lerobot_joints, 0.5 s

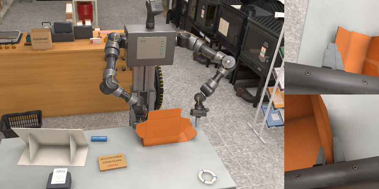R joints 64 15 -117 88 -46 -43 -26, 480 -118 842, 36 1 -93, 4 -100 1, 9. L joints 75 46 -130 107 -18 -37 -43, 472 295 902, 40 -13 -91, 5 -99 16, 0. Torso joints 929. Base. Camera 2012 -449 2162, -84 18 -52, 18 98 4
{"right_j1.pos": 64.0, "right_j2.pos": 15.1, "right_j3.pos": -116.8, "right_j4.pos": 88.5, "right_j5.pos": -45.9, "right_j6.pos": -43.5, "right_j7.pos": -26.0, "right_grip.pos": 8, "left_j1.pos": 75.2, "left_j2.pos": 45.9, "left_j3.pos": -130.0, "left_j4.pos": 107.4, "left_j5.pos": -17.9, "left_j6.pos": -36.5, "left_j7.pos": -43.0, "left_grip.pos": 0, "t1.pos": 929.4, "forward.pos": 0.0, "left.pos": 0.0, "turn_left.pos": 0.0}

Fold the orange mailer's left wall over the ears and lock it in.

{"right_j1.pos": 62.5, "right_j2.pos": 15.2, "right_j3.pos": -119.4, "right_j4.pos": 87.5, "right_j5.pos": -39.0, "right_j6.pos": -47.3, "right_j7.pos": -29.4, "right_grip.pos": 4, "left_j1.pos": 59.1, "left_j2.pos": 47.3, "left_j3.pos": -122.2, "left_j4.pos": 89.3, "left_j5.pos": 4.8, "left_j6.pos": -3.5, "left_j7.pos": -66.0, "left_grip.pos": 0, "t1.pos": 928.2, "forward.pos": 0.1, "left.pos": 0.0, "turn_left.pos": 0.1}
